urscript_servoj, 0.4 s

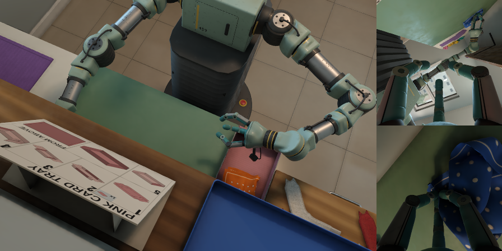R joints 83 20 -87 30 -101 67 -42, 772 -240 17, 43 24 -87, -76 -43 -49, 3, tips 0 -10 148, 9 3 147, -8 2 148. L joints 78 71 -79 108 -47 65 -2, 434 192 188, 2 -94 -34, 100 2 0, 44, tips 0 30 147, 26 -15 147, -26 -15 146. Torso joints 249. Base. Camera 877 241 1191, -36 -15 -92, -44 90 3
servoj([1.4485, 0.3508, -1.5130, 0.5190, -1.7666, 1.1728, -0.7351]) # right
rq_move(250) # right
set_thumb([0.000, -0.010, 0.148]) # right
set_index([0.009, 0.003, 0.147]) # right
set_middle([-0.008, 0.002, 0.148]) # right
servoj([1.3632, 1.2399, -1.3810, 1.8776, -0.8169, 1.1370, -0.0380]) # left
rq_move(176) # left
set_thumb([0.000, 0.030, 0.147]) # left
set_index([0.026, -0.015, 0.147]) # left
set_middle([-0.026, -0.015, 0.146]) # left
set_torso([0.249])
set_base([0.000, 0.000, 0.0000])

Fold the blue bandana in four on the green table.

servoj([1.4418, 0.3448, -1.5112, 0.5074, -1.7637, 1.1710, -0.7416]) # right
rq_move(208) # right
set_thumb([0.000, 0.017, 0.130]) # right
set_index([-0.022, -0.013, 0.122]) # right
set_middle([0.023, -0.014, 0.121]) # right
servoj([1.3643, 1.2390, -1.3813, 1.8768, -0.8178, 1.1378, -0.0360]) # left
set_base([0.000, 0.000, -0.0003])
